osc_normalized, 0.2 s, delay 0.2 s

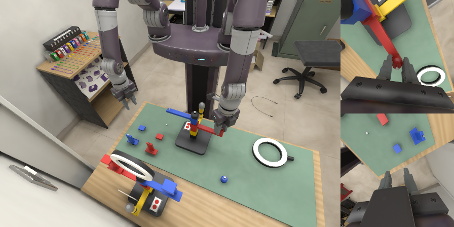R 434 -188 197, -1 0 -100, 93 -38 -1, 33. L 399 248 157, 8 -3 -100, -74 67 -8, 27. Base. Camera 806 265 765, -53 -33 -78, -41 90 -11

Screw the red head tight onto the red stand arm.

[0.000, 0.000, 0.000, 0.000, 0.000, 0.000, 0.29, 0.002, 0.000, -0.001, 0.059, -0.013, -0.664, 1.00, 0.000, 0.000, 0.000]
